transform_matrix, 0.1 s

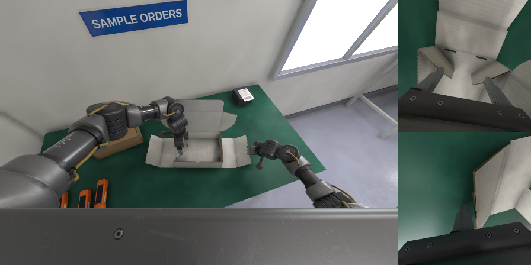R 515 -298 26, 42 13 -90, -6 99 12, 0. L 520 97 89, 0 0 -100, 100 0 0, 94. Base. Head 0 57. Camera 118 0 841, 54 0 -84, 0 -100 0
right matrix: -0.906 -0.055 0.420 0.515 0.002 0.991 0.134 -0.298 -0.424 0.122 -0.897 0.026; gripper: 0.000
left matrix: 0.002 1.000 0.000 0.520 1.000 -0.002 0.001 0.097 0.001 0.000 -1.000 0.089; gripper: 0.094
base: 0.000 0.000 0.000
head: 0.000 1.001

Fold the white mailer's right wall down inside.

right matrix: -0.906 -0.072 0.418 0.516 0.001 0.985 0.173 -0.292 -0.424 0.157 -0.892 0.029
left matrix: 0.005 1.000 -0.004 0.519 1.000 -0.005 -0.002 0.096 -0.002 -0.004 -1.000 0.082
head: 0.001 1.001
